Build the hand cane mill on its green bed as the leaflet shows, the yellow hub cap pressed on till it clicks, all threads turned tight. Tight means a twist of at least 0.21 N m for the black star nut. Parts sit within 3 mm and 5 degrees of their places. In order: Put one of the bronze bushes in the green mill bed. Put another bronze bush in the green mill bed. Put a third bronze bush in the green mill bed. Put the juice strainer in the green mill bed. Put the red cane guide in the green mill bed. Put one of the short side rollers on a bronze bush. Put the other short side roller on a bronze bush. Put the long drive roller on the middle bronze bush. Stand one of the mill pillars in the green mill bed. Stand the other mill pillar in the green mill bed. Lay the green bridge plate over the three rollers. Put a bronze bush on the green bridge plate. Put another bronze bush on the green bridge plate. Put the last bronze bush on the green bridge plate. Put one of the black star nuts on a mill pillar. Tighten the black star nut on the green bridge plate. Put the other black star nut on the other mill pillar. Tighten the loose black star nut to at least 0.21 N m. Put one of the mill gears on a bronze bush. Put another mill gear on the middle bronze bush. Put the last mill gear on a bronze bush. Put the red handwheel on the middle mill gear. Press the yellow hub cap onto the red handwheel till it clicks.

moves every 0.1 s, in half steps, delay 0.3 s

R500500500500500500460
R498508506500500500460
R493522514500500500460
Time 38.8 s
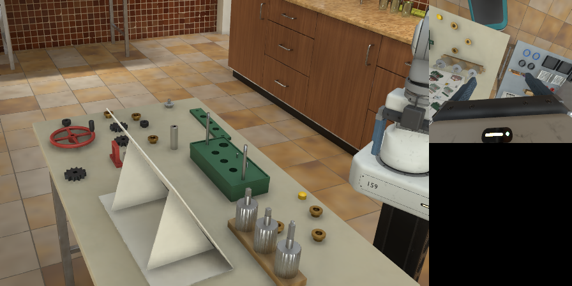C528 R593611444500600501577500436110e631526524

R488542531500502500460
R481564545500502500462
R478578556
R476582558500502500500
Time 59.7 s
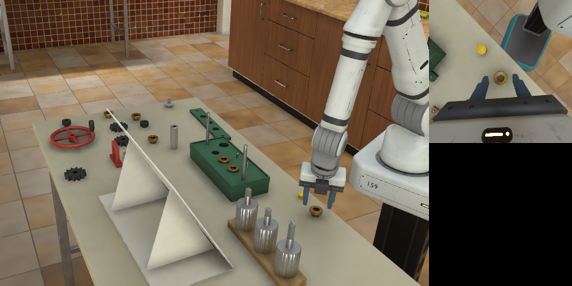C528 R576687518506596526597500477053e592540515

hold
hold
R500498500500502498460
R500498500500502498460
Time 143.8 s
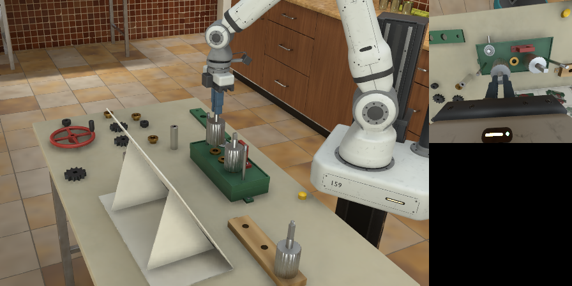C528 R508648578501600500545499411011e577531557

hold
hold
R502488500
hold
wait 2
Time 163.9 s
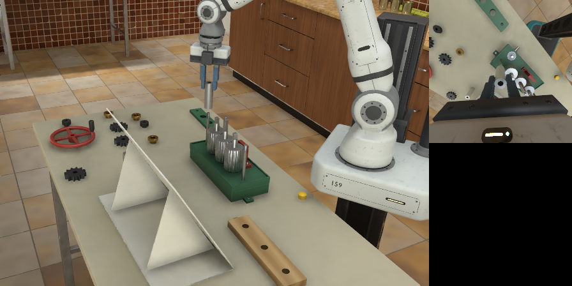C528 R501635591501600500597499477025e577531561

R498524502
R498528502
R500524500
R502522498
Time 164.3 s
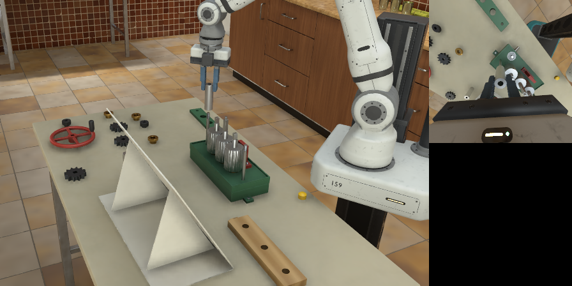C528 R501637591501600500597499477025e576531561

R500520500
R500516500
R500512500
R500506500
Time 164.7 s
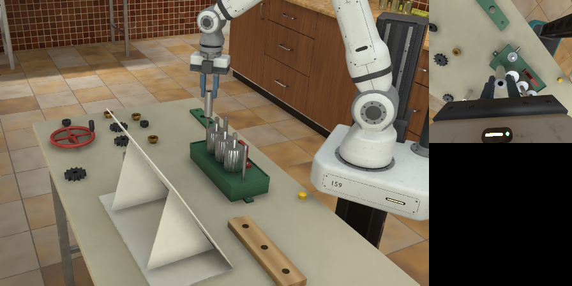C528 R501642591501600500597499477025e574533562

R500502500
hold
hold
R500514500
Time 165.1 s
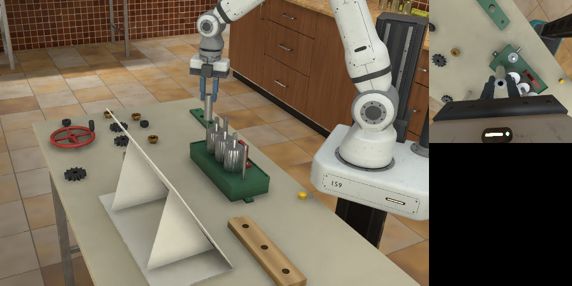C528 R501644591501600500597499477025e572533563

R500532500
R500546500
R500550500
R500552500
R500554500
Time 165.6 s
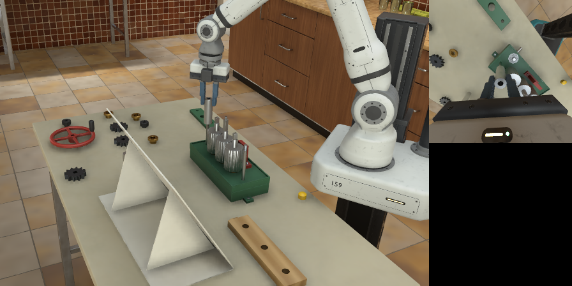C528 R501649591501600500597499477025e571534564

R500552500
R500546500
R500534500
R500522500
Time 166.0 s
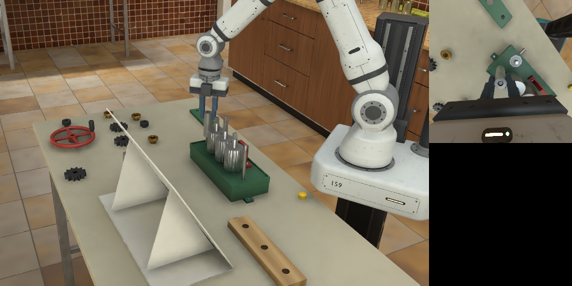C528 R501660591501600500597499477025e565537566

hold
R500502500
hold
hold
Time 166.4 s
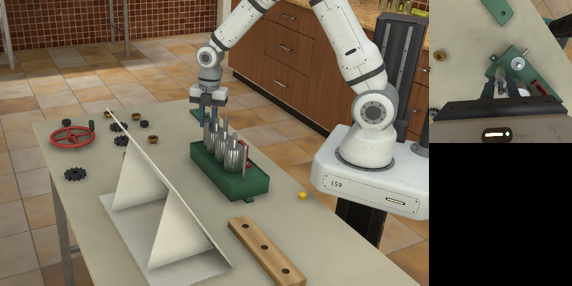C528 R501667591501600500597499477025e560540568

R500502500500500500510
hold
hold
hold
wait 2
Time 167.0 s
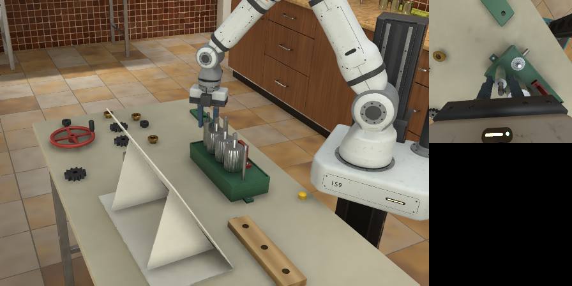C528 R501667591501600500597499477035e560541568

R500480500500500500508
R500458498
R496430497
R489414494
R468428482
R446458469
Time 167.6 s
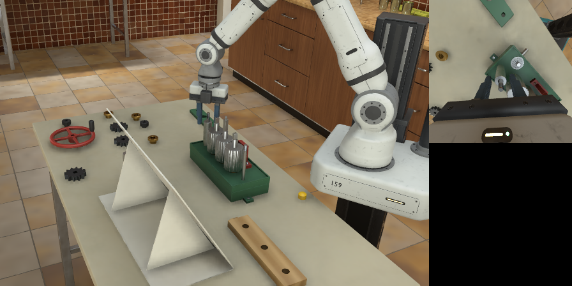C528 R501663591501600500597499477043e563539567

R421490457
R406510449
R402520445
R402522445
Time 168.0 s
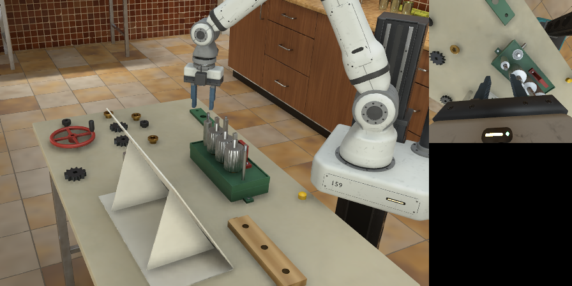C528 R495649587500600500597500477043e566536563

R404522445
R402522445
R402522445
R404524447
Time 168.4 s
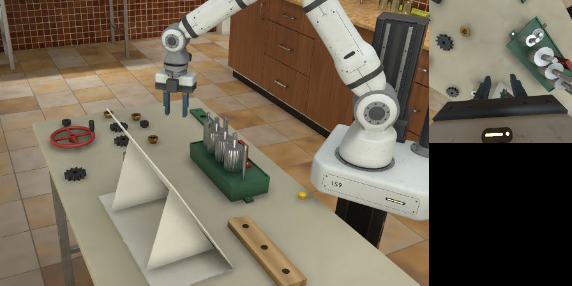C528 R474652576501600500597499477043e552545560

R412536452
R423548457
R449550471
R478542487
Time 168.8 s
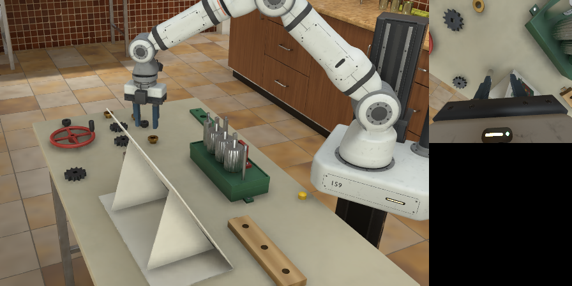C528 R454657565501600500597499477043e537558555

R494524497
hold
hold
hold
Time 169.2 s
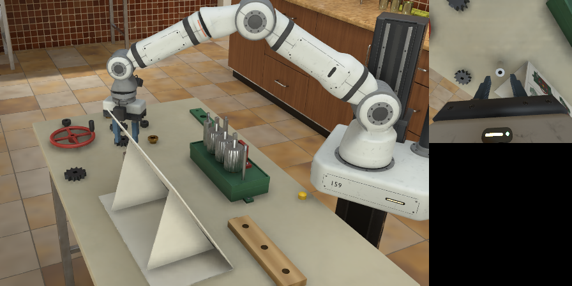C528 R442667558501600500597499477043e527571553

R502514502
R502530502
R500544500
R500548500
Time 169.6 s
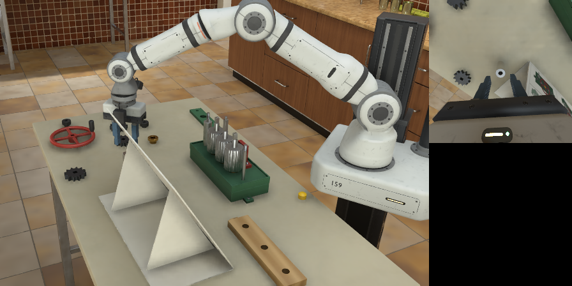C528 R442668558501600500597499477043e527571553

R500540500
R500528500
R500514500500500500500
hold
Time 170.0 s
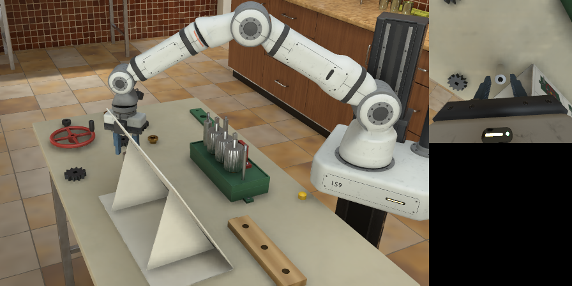C528 R442677558501600500597499477043e525575553

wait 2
R500500500500500500460
R500500500500500500460
R500500500500500500460
R500498500500500500461
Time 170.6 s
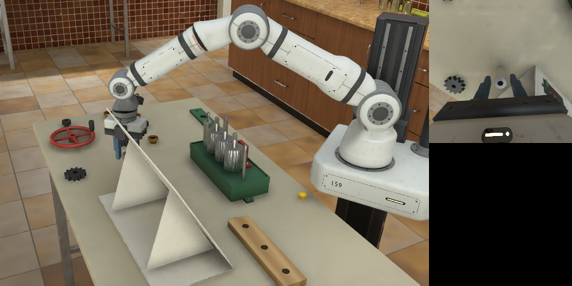C528 R442680558501600500597499477043e524576553

hold
hold
hold
hold
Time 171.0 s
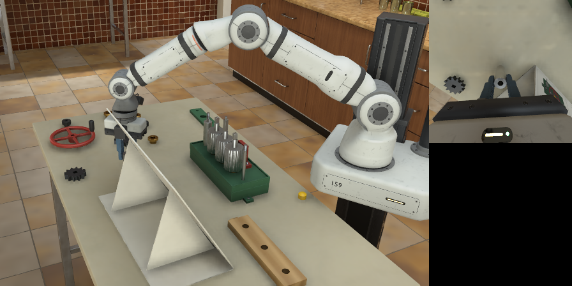C528 R442680558501600500597499477025e524577553

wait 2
R500480500
R500458500
R502426500
R506404501
R516390498
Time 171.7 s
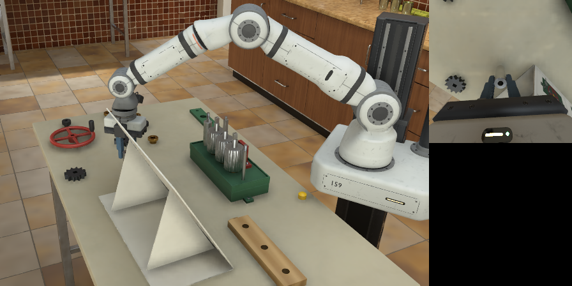C528 R442676558501600500597499477025e525574553

R529392494500498498500
R546398490500496498500
R560410486500496500500
R581432483500496500500
